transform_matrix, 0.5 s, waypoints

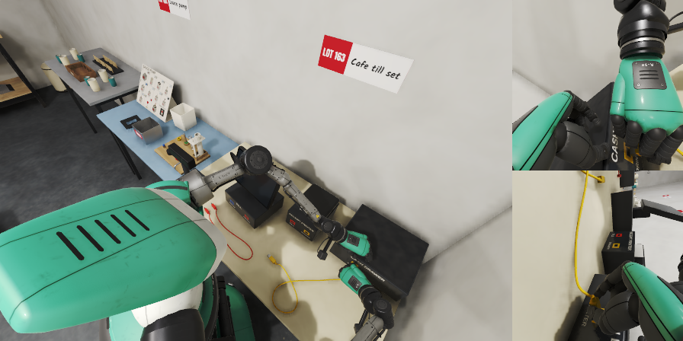R 619 -12 43, 56 42 -72, -57 82 4, 1, tips 16 36 123, 16 60 125, 7 45 62, -10 43 56, -22 42 51. L 652 10 112, 41 -14 -90, -65 64 -40, 16, tips 14 -25 125, 15 -68 125, 7 -43 74, -10 -40 66, -21 -39 59. Base. Camera 163 -207 963, 19 65 -74, 96 -26 2
right matrix: -0.602 -0.574 0.555 0.619 -0.393 0.818 0.421 -0.012 -0.696 0.035 -0.717 0.043; gripper: 0.001; thumb: 0.016 0.036 0.123; index: 0.016 0.060 0.125; middle: 0.007 0.045 0.062; ring: -0.010 0.043 0.056; little: -0.022 0.042 0.051
left matrix: -0.637 -0.652 0.412 0.652 -0.751 0.644 -0.142 0.010 -0.172 -0.400 -0.900 0.112; gripper: 0.016; thumb: 0.014 -0.025 0.125; index: 0.015 -0.068 0.125; middle: 0.007 -0.043 0.074; ring: -0.010 -0.040 0.066; little: -0.021 -0.039 0.059
base: 0.000 0.000 0.000

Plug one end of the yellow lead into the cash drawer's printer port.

right matrix: -0.608 -0.570 0.553 0.630 -0.388 0.821 0.419 -0.004 -0.693 0.040 -0.720 0.041; gripper: 0.000; thumb: 0.020 0.066 0.109; index: 0.022 0.030 0.109; little: -0.021 0.041 0.052
left matrix: -0.639 -0.650 0.410 0.652 -0.752 0.641 -0.154 0.010 -0.163 -0.407 -0.899 0.104; gripper: 0.020; thumb: 0.016 -0.022 0.125; middle: 0.007 -0.044 0.074; ring: -0.010 -0.041 0.066
